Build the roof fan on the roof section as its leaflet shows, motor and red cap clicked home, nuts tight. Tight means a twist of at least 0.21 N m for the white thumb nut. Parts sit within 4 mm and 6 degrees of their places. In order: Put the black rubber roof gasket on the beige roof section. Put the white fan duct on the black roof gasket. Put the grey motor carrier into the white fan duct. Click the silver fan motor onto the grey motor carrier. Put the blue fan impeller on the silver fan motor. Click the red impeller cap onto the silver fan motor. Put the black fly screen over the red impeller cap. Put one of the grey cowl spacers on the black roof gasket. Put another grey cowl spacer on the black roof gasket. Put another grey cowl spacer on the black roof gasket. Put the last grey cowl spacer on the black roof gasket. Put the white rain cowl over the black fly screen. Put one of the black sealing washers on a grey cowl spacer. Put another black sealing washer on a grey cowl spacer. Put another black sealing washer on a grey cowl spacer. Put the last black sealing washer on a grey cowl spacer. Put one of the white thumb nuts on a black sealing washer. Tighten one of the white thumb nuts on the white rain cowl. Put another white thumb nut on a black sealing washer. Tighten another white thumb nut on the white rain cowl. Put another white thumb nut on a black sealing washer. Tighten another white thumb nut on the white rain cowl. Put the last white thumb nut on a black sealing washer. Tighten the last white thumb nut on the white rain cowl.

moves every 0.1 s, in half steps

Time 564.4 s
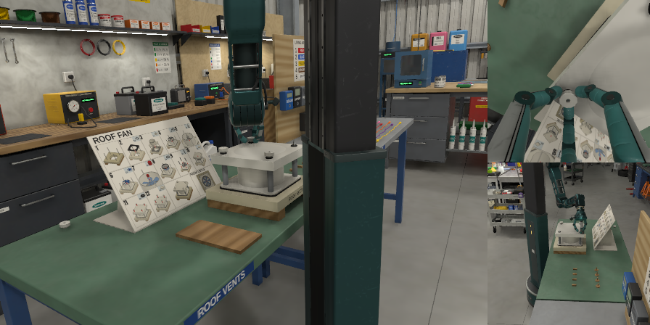C515 R501561556499600500461499408027t500479653i518511653m480512653e498525478

R500500500498594498500t500513494i488493493m515491492
R500500500498594498500t500523488i477486484m526485484
R500500500500594500500t500528484i469482477m533480476
R500498500500594500500
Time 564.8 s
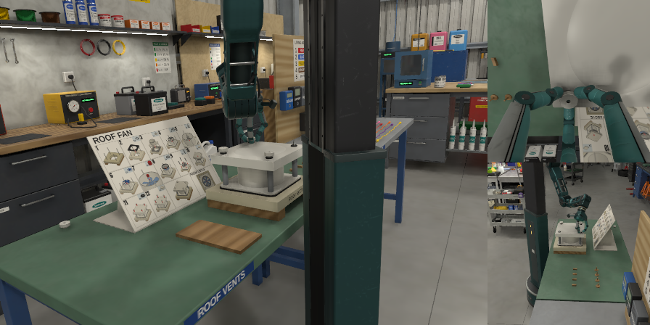C515 R501561556499600500410499456023t500481652i516509651m481511652e494521486

R500496500500588500500t500521489i476486484m526485483
R500496502500558498500t500507497i491495496m509495496
R502498502500520500500t500499500i501500500m499500500
R502498502500468500500t500498500i501501500m499501500
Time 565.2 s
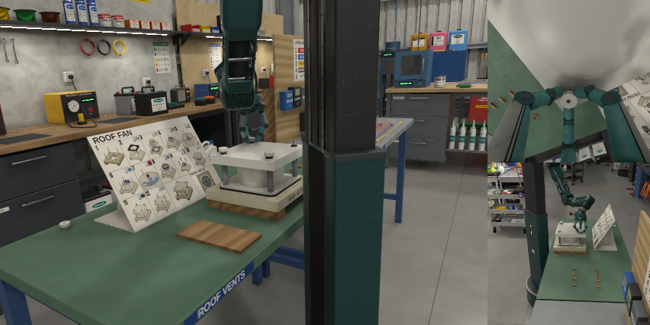C515 R501561556500600500400500507025t500480652i517510652m481511652e493517493

R502498500500426500500t500498500i501501500m498501500
R500500500500408500500t500498500i501500499m498501500
R500500500500404500500t500496500i502501499m496502500
R500500500500404500500i503502499
